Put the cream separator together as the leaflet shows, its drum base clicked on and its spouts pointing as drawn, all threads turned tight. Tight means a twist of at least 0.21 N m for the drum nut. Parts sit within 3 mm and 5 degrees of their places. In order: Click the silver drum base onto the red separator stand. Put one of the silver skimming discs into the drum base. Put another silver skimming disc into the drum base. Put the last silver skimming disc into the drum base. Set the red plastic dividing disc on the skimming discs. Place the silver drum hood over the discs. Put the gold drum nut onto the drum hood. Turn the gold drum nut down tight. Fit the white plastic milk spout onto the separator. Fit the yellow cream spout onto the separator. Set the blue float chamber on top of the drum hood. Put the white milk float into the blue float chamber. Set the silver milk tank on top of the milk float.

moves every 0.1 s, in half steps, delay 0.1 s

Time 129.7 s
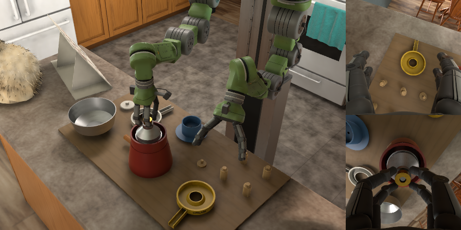C539 R475709506500600499489499401023t519481646i518519647m482519646r482481647e506667575 L533703462470577443411500546126t518574647i518425646m482425646r482574646e587702548

R502498504500388500500e501468503 Le498502499
R500498504500388500500
R500498504500390500500e497490498
R500498504500390500500e497506494
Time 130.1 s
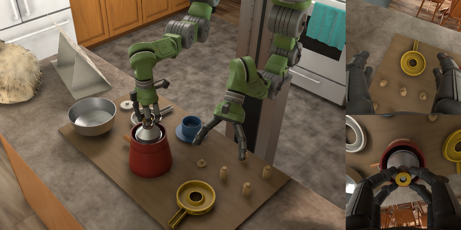C539 R476709506500600500568500426023t519481647i518519647m482519646r482481647e506662576 L533703462470577443411500546126t518574647i518425646m482425646r482574646e587702548

R501498503500388500500
R501496503500388500500e498496496 Le498498496
R502498504500388500500e499502497
R502498505500388500500e501502498
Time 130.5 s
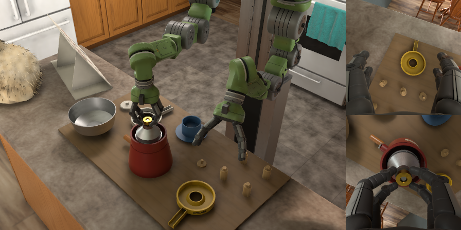C539 R476709506500600500600500502023t519481647i518519647m482519646r482481647e506662575 L533703462470577443411500546126t518574647i518425646m482425646r482574646e587702547

R500498504500388500500e501496498
R501498503500388500500e501498498
R501498503500388500500e501500498
R500500504500388500500e500502500
